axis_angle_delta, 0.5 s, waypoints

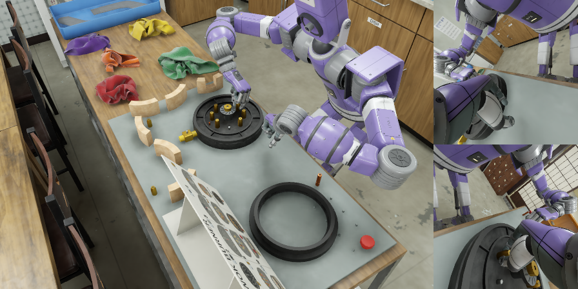R 383 -126 64, 24 13 -96, -35 94 4, 3, tips 15 35 124, 16 60 125, 7 45 63, -10 43 56. L 384 92 68, 22 -13 -97, 46 89 -2, 15, tips 15 -26 125, 15 -68 125, 7 -43 74, -10 -40 66. Base. Camera 934 776 967, -31 -62 -73, -87 49 -4

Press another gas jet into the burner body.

right position: 0.0 0.0 -0.9; rotation: -0.54 0.78 0.30 0.4; gripper: 0.0; thumb: 0.7 4.6 -2.8; index: 1.0 -4.5 -3.0; middle: 0.0 0.0 -0.1; ring: 0.0 -0.1 0.0
left position: 0.1 0.0 0.0; rotation: 0.12 0.99 0.03 0.1; gripper: 1.5; thumb: 0.0 0.0 0.0; index: 0.0 0.0 0.0; middle: 0.0 0.0 0.0; ring: 0.0 0.0 0.0
base: 0.0 0.0 0.0
